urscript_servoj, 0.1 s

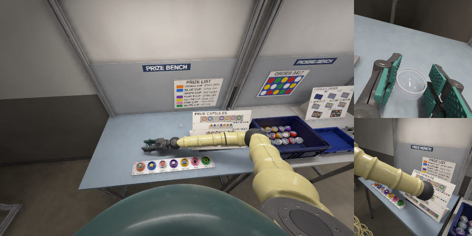R joints 56 37 84 105 121 1 -66, 630 136 49, 24 93 -29, 97 -25 0, 46. Torso joints 836. Base. Camera 129 -15 826, 69 -12 -71, -17 -99 0
servoj([0.9741, 0.6493, 1.4673, 1.8404, 2.1092, 0.0104, -1.1439])
rq_move(151)
set_torso([0.836])
set_base([0.000, 0.000, 0.0000])

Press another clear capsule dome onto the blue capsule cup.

servoj([1.1399, 0.6174, 1.3102, 1.8306, 2.1439, 0.0211, -1.0877])
rq_move(152)
set_base([0.000, 0.000, -0.0004])
